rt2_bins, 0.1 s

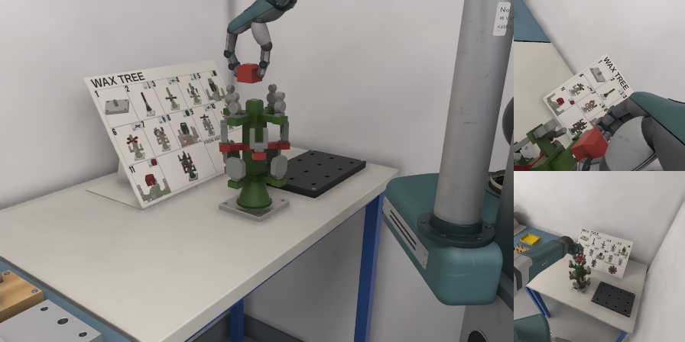R 368 407 1092, 11 -6 -99, 48 88 0, 32, tips 15 24 124, 21 72 125, 4 69 125. Base. Camera -572 439 1220, 94 -5 -34, -5 -100 1

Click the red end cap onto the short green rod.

0 128 127 123 128 128 128 210 128 128 128 128 128 128 128 128 128 128 128 128
